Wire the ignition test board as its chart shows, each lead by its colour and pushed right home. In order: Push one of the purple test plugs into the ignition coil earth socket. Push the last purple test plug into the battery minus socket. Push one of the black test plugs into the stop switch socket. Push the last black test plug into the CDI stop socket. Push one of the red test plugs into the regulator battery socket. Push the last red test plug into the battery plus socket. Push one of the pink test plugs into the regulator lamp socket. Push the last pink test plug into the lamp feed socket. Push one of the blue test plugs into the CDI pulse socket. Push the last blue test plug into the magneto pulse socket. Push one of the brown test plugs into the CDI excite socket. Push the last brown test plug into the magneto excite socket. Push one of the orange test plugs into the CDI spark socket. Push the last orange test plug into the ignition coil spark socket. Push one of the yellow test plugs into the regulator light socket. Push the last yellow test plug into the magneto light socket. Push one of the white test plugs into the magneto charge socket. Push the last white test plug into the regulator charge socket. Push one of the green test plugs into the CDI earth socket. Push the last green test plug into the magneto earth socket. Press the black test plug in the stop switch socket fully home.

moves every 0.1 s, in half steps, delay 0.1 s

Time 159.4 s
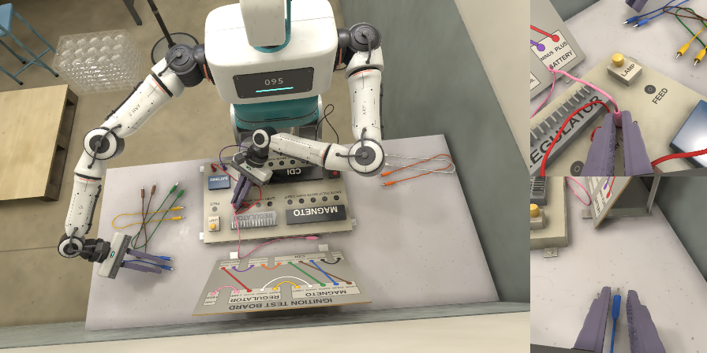C568 R393743270571568482475500403022e373670346 L453741321456570443421500561010e549675330

hold
hold
L499514502505500497512
hold
hold
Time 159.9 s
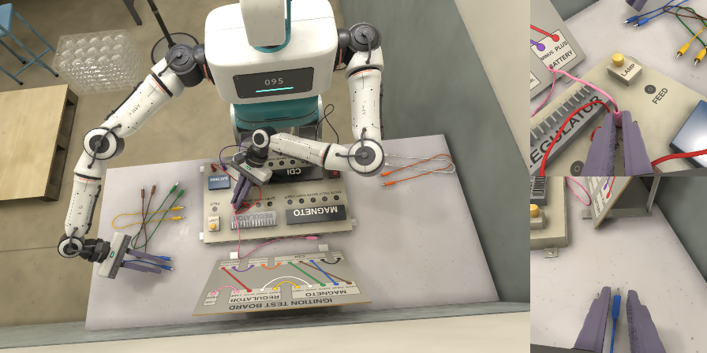C568 R393743270571568482475500403022e373670346 L453741321457570443421500561010e549675330

hold
L504502501
L508488507
L513470511500500500500
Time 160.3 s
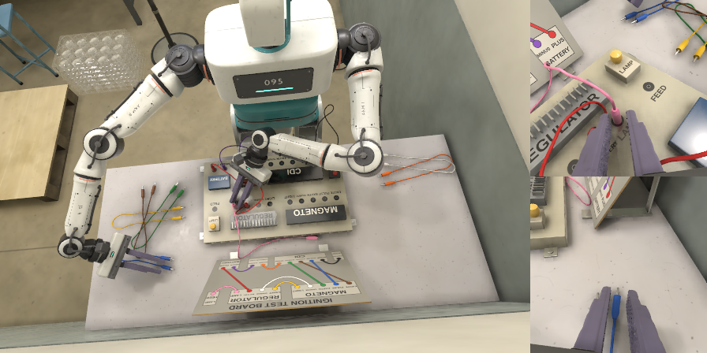C568 R393743270571568482475500403022e373670346 L453742322457571445421500561022e549675330

L517442507501500498500e513460492
L517416499502502494500e516436488
L516402482504506487500e520416490
L520406464507512479491
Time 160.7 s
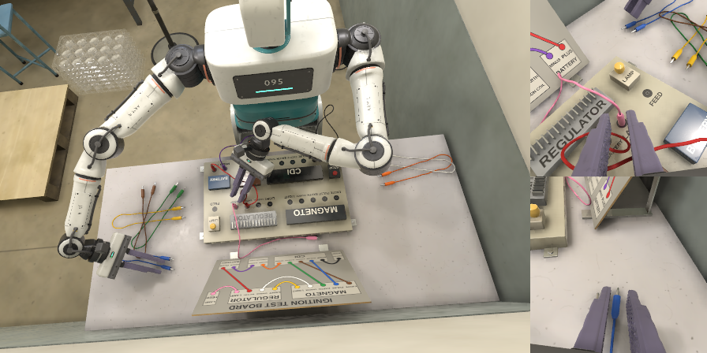C568 R393743270571568482475500403022e373670346 L456728323458573447422501563022e551668329

L530440444513524464500
L539480429521534454500
L542498421525540453500
L542502421527542456500
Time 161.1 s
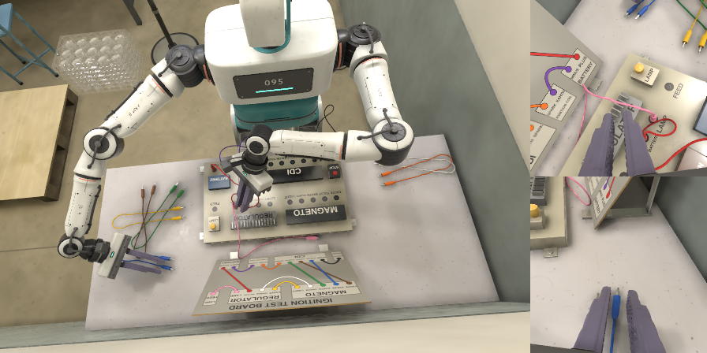C568 R393743270571568482475500403022e373670346 L463718309472589463438513578013e556651329

L541504425529542461500
L539506430530540465500
L536514438526536470500
L529524448522532478500
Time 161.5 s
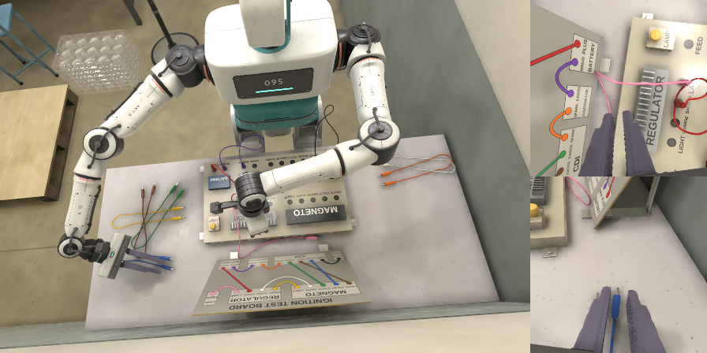C568 R393743270571568482475500403022e373670346 L471719294492599490468507594013e548649329

L519542466515520486500
L511560485506510494500
L506560494
L501548496
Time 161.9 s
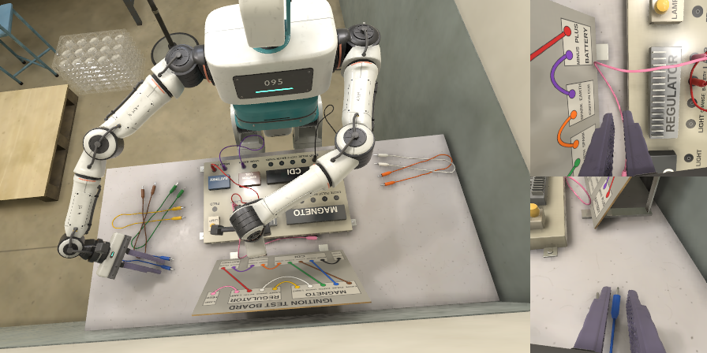C568 R393743270571568482475500403022e373670346 L475729288500600501481499598013e537655329

L499528497
hold
hold
hold
hold
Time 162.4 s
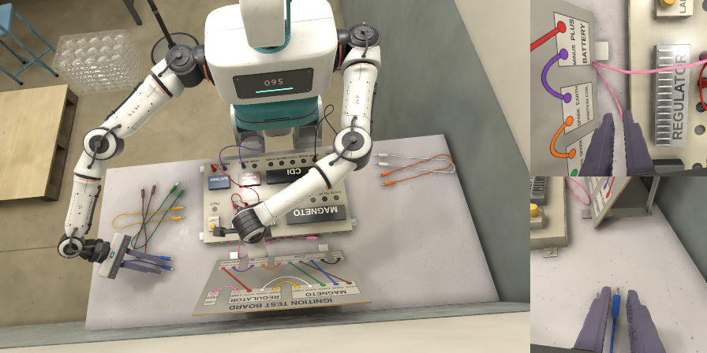C568 R393743270571568482475500403022e373670346 L475734288500600500481500598013e537658329

hold
L501500498
hold
hold
L500500500
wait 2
L500516500
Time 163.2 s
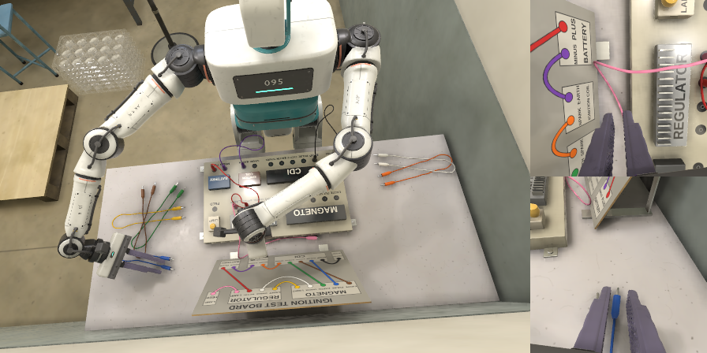C568 R393743270571568482475500403022e373670346 L475734287500600500481500598013e537658329

L500536500
L500550500
L502554501
L499550502
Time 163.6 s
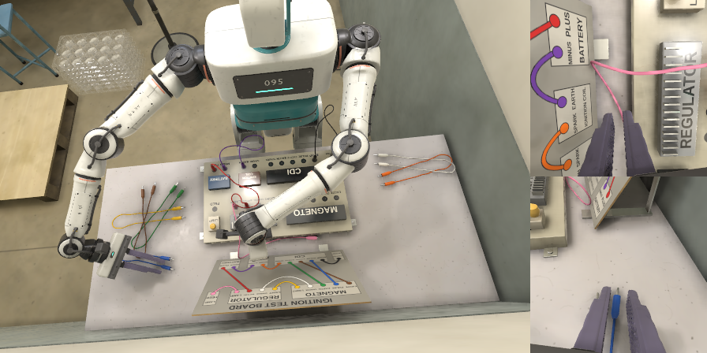C568 R393743270571568482475500403022e373670346 L475742287500600500481500598013e536662330

L500544500
L500538500
L500530500
L498516499
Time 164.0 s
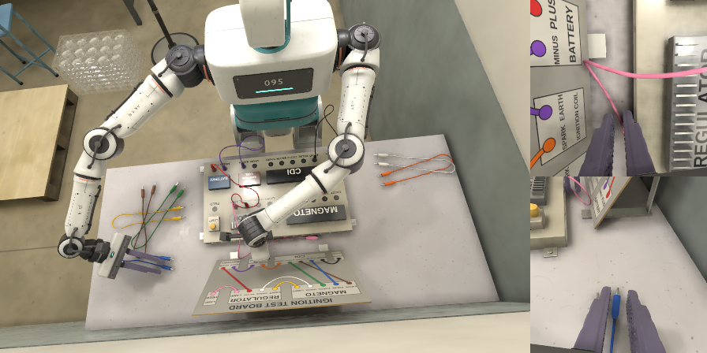C568 R393743270571568482475500403022e373670346 L475751288500600500481500598013e535667330

L500506500
hold
L502500501500500500487
L500500500
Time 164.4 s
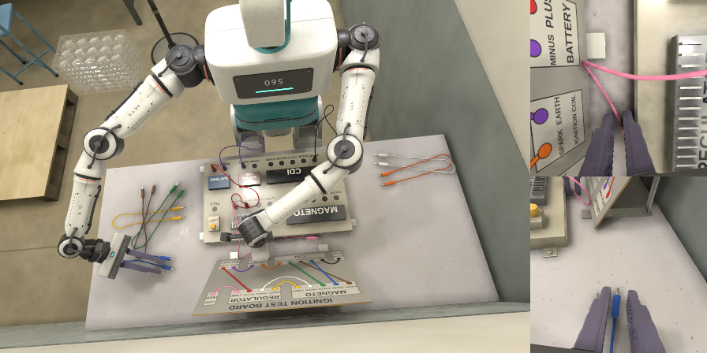C568 R393743270571568482475500403022e373670346 L475753288500600500481500598013e534669331

hold
hold
hold
hold
hold
